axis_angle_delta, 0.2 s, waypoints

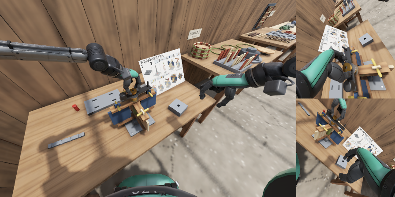R 381 -281 292, 0 1 -100, 76 64 0, 50, tips 15 14 124, 24 79 125, 6 79 125, -10 40 66, -22 39 59. L 486 46 266, 0 0 -100, -73 68 0, 27, tips 16 -26 124, 24 -67 125, 5 -68 125, -10 -41 57, -22 -41 51. Base. Head -3 41. Camera 123 -5 590, 68 -4 -73, -6 -100 1

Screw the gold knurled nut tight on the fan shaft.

right position: 0.0 0.0 0.0; gripper: 5.0; index: 0.0 0.0 0.0; middle: 0.0 0.0 0.0; ring: 0.0 0.0 0.0; little: 0.0 0.0 0.0
left position: 0.1 -0.1 0.1; rotation: 0.00 0.00 -1.00 20.0; gripper: 1.2; thumb: -0.2 -1.1 -0.3; index: -0.1 0.3 -0.1; middle: 0.1 0.6 -0.2; ring: 0.0 -0.2 -0.1; little: 0.0 -0.1 -0.1
base: 0.0 0.0 0.0
